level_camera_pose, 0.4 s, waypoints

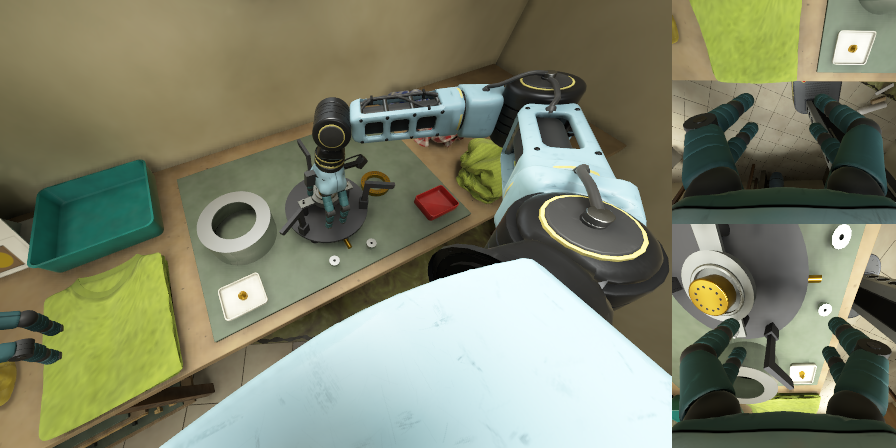R -24 493 351, -8 99 -6, 45 -2 -89, 92, tips 18 -54 131, 19 54 131, -19 54 131, -19 -54 131. L -407 352 12, 2 100 1, 89 -2 46, 62, tips 19 39 131, 19 -39 131, -19 -39 131, -19 39 131. Base. Head -34 59. Camera 665, 0 86 51, 100 0 0
R494623338492599494545498411092t500500500i500500500m500500500r500500500 L398588253502600501589498546062t500500500i500500500m500500500r500500500 B500500500 E500500

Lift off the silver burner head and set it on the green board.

R493630359500600500546500411093i500501500m500501500r500499500 L398588253502600501589497546062
